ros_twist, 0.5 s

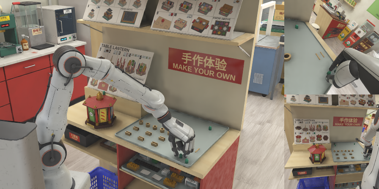R 373 -481 31, 0 1 -100, -1 -100 -1, 6, tips 22 46 177, 22 87 178, 9 62 106, -14 57 94, -30 56 85. Base. Camera -814 -572 831, 90 21 -39, 22 -97 0

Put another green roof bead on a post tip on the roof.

twist: {linear: {x: -0.001, y: 0.001, z: -0.002}, angular: {x: 0.00, y: 0.00, z: 0.00}}
gripper: {position: 0.000}
thumb: {thumb_x: 0.000, thumb_y: 0.013, thumb_z: 0.000}
index: {index_x: 0.002, index_y: -0.012, index_z: 0.000}
middle: {middle_x: 0.000, middle_y: 0.000, middle_z: 0.000}
ring: {ring_x: 0.000, ring_y: 0.000, ring_z: 0.000}
little: {little_x: 0.000, little_y: 0.000, little_z: 0.000}
cmd_vel: {linear: {x: 0.000, y: 0.000}, angular: {z: 0.000}}
